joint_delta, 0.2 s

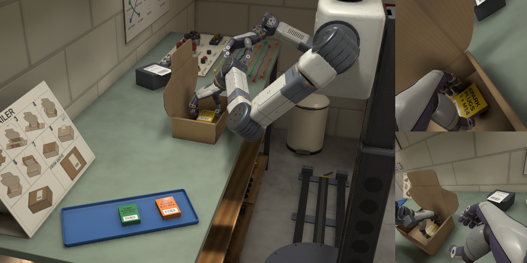R joints -13 41 28 109 98 -71 1, 434 -340 1023, 0 77 -63, 98 11 14, 52, tips 15 14 124, 21 80 125, 4 80 126, -12 80 121, -27 83 109. L joints 41 -1 -70 88 4 -88 68, 502 -119 875, 0 0 -100, -100 5 0, 64, tips 16 -7 124, 21 -86 125, 4 -85 126, -13 -84 122, -28 -83 109. Torso joints 774. Base. Camera 100 1541 1704, 22 -85 -47, -97 -26 1

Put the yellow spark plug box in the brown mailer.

R500501500501500500502501t500500500i500500500m500500499r500500500l500500500 L538505532570538419477517t499508500i500491500m500491500r500489500l500489499 T499 B500500500
